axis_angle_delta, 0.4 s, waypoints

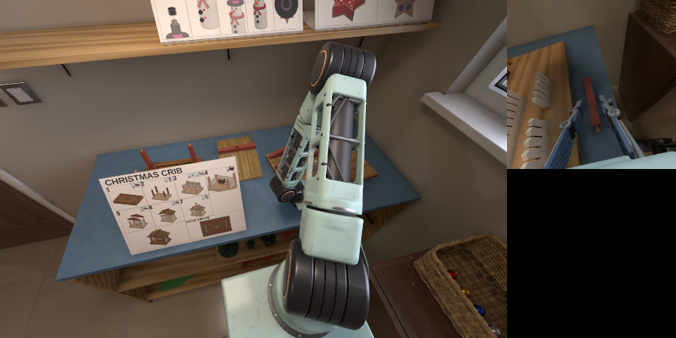R 323 -254 38, 4 -71 -71, -100 -5 0, 34. Base. Head -14 51. Camera -6 116 767, 61 -15 -78, -24 -97 0

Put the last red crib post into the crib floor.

position: 0.0 -0.7 -1.2; gripper: 0.1
base: 0.0 0.0 0.0
head: 0.1 -0.2
